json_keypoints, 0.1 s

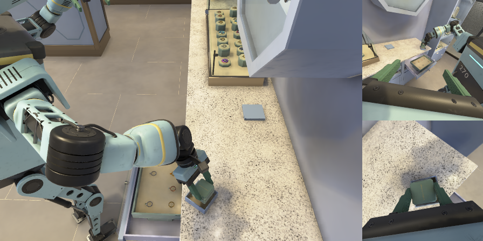R 317 -662 951, 9 -48 -87, -99 -17 -1, 55. L 448 110 1278, -13 -93 -33, -99 12 4, 110. Camera 11 -922 1688, 45 52 -72, 74 -67 -3
{"right": {"points": [305.9, -604.1, 1055.0, 354.1, -655.6, 950.9, 280.1, -668.6, 950.2]}, "left": {"points": [463.5, 221.9, 1317.7, 383.6, 117.7, 1280.3, 512.5, 101.7, 1275.6]}}

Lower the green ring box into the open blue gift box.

{"right": {"points": [305.7, -603.8, 1041.9, 349.3, -656.3, 937.8, 284.3, -667.7, 937.2]}, "left": {"points": [463.6, 222.0, 1317.8, 383.7, 117.8, 1280.4, 512.6, 101.8, 1275.7]}}
